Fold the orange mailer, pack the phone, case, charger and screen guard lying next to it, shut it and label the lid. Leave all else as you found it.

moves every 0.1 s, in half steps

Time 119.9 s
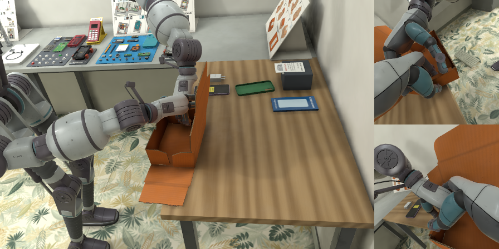C538 R476671494517556581599487488080t521508653i530607654m506608654e331660429 L477688495502599511514489598004t522458652i530434654m506432652e433593607

R501518498 L499510502493500502500t502492498i499507497
R500520500 L500508503492500503500t502493499i500506498
R500524500t496500500 L500508503492500503500t502494499i500505498m500500501
R500526500t494500500 L502506501492500501500t502495499i500504499
R500526500t492500500m498500501 L502506501492500501500
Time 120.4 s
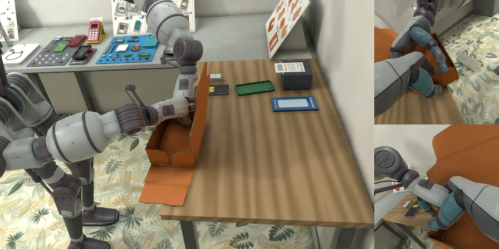C538 R476672494517555581598487488079t528508653i530608654m508608654e331660428 L477688495501600504514496599006t522459653i530434654m506431653e431595609

Rt490499499m497500501 L503504500493500502500t502496499
Rt488499499 L501504498496500502500
Rt487499499 Li500503498
Rt485499499m496499501 L501504498i500503499m500498501
Rt484499499m495499501
Rt483498499
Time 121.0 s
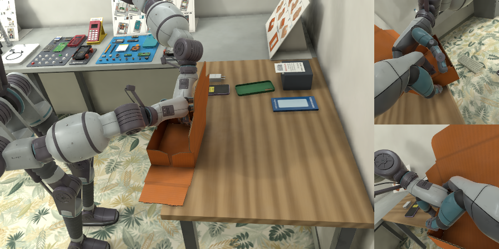C538 R476672494518555581598486488079t527508653i530608654m508608654e331660428 L477688495500600500514499599007t523460653i530434654m506430654e430597610

Rt482498499m495499502 Lt502488497i499508497m500502499
Rt481499498m494499501 L503504497503502500500t503476492i499516493m501506497
Rt480499498 Lt505467487i499522490m501509496
R502526501499498502500t480499498 L503504497506500500500i499522489
Rt480499498 L503504497506500500500t505467486i499523489m500507497
